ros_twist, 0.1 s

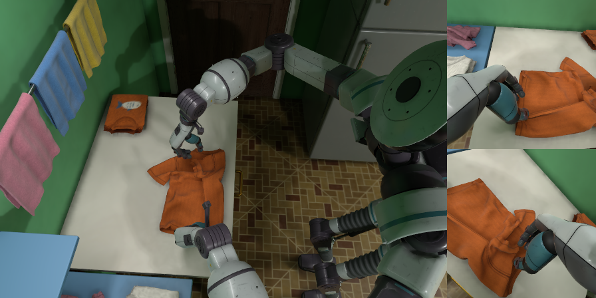R 695 -253 875, -41 -10 -91, 88 22 -42, 32, tips 22 32 153, 30 84 155, 6 84 154. L 654 65 857, -21 -55 -81, -92 -17 35, 31, tips 22 -32 153, 30 -83 154, 6 -84 154. Base. Camera 559 520 1963, 1 -59 -81, -100 -4 1

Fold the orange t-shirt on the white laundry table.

right_twist: {linear: {x: -0.002, y: -0.001, z: 0.068}, angular: {x: 0.00, y: 0.00, z: 0.00}}
right_gripper: {position: 0.032}
right_thumb: {thumb_x: 0.000, thumb_y: 0.000, thumb_z: 0.000}
right_index: {index_x: 0.000, index_y: 0.000, index_z: 0.000}
right_middle: {middle_x: 0.000, middle_y: 0.000, middle_z: 0.000}
left_twist: {linear: {x: 0.017, y: 0.007, z: 0.055}, angular: {x: 0.00, y: 0.00, z: 0.00}}
left_gripper: {position: 0.031}
left_thumb: {thumb_x: 0.000, thumb_y: 0.000, thumb_z: 0.000}
left_index: {index_x: 0.000, index_y: 0.000, index_z: 0.000}
left_middle: {middle_x: 0.000, middle_y: 0.000, middle_z: 0.000}
cmd_vel: {linear: {x: 0.000, y: 0.000}, angular: {z: 0.00}}
